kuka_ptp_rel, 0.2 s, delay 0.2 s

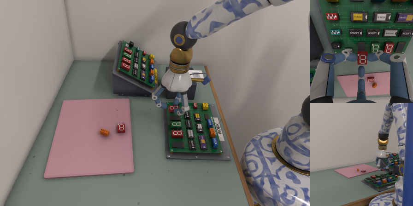R joints 12 18 -11 114 7 48 -88, 437 -143 64, 2 2 -100, 49 87 3, 29, tips 0 -19 134, 19 13 133, -23 13 133. Torso joints 483. Base. Camera 534 484 594, -5 -78 -63, -100 1 6

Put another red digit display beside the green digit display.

PTP_REL {A1 0.03, A2 0.07, A3 -0.01, A4 0.04, A5 0.08, A6 -0.04, A7 0.04}
GRIP(14.8)
